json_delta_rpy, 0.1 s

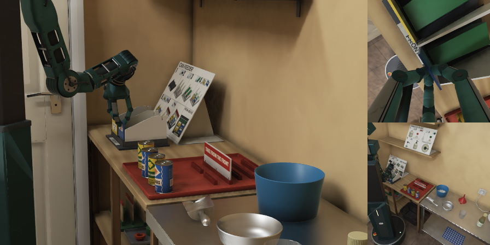R 453 -38 93, 10 -5 -99, -12 -99 4, 1, tips 0 -6 151, 11 6 153, -7 4 153. Base. Camera -1314 -1400 587, 83 51 -22, 52 -85 1

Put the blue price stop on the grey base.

{"arm": {"position": {"x": -0.1, "y": 0.0, "z": -3.4}, "grip": 0.00}}
